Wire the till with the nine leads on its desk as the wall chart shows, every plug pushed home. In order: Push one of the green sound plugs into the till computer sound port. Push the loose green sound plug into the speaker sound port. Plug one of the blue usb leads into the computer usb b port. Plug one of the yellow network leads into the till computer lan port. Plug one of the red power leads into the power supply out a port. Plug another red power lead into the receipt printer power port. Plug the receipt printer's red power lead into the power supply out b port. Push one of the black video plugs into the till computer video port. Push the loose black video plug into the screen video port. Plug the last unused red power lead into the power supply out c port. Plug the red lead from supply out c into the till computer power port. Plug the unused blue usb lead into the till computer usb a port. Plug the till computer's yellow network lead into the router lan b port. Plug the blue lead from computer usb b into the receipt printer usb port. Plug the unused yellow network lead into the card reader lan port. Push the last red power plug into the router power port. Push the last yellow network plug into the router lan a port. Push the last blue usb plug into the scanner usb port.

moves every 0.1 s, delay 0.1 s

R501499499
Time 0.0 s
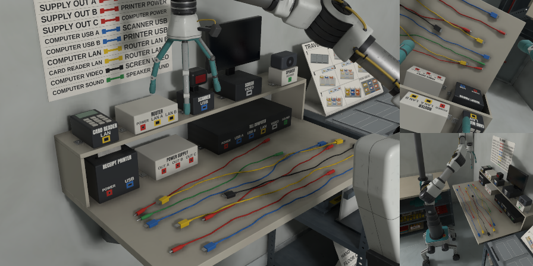C525 R490604532500600500416500445175t500404700i583548700m417548700e578560540

B500501504
B498503514
B497506527
B495510539
B494513551
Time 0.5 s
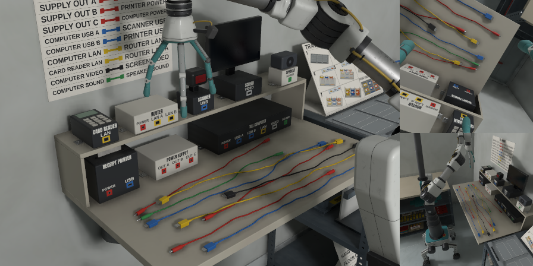C525 R485604521500600500421499439175t500404700i583548700m417548700e570560534

B492515561
B491516568
B490516573
B490516575
B491517575
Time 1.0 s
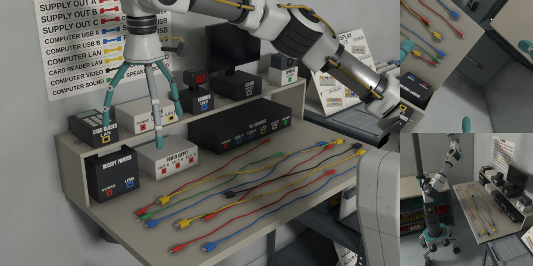C525 R470604482500600500437500423175t500404700i583548700m417548700e553561517

B491516572
B491515566
B493514558
B494511548
B496508536
